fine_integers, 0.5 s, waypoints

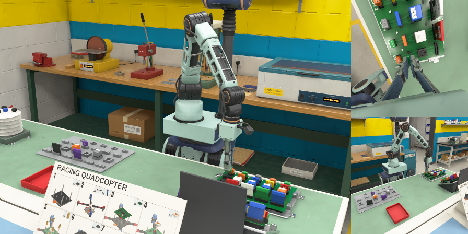R 312 327 82, 0 0 -100, 100 2 0, 7. Base. Camera 1628 828 744, -83 -47 -32, -50 87 2
31234,32650,8219,22021,22400,-14,722,0,0,0

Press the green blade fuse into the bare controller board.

31240,32567,7528,22010,22409,-7,0,-10,-1,0
